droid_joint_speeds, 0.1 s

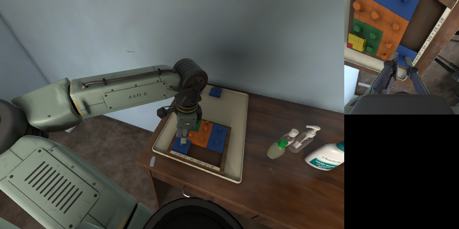R joints -88 107 75 134 -112 -89 19, 535 93 76, 0 0 -100, -92 -38 0, 17. Torso joints 566. Base. Camera 231 27 516, 65 23 -73, 34 -94 0

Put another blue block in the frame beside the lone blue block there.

[0.56, 0.08, 0.26, -0.57, 0.10, 0.04, 0.04, 0.81, 0.002, 0.000, 0.000, 0.00]
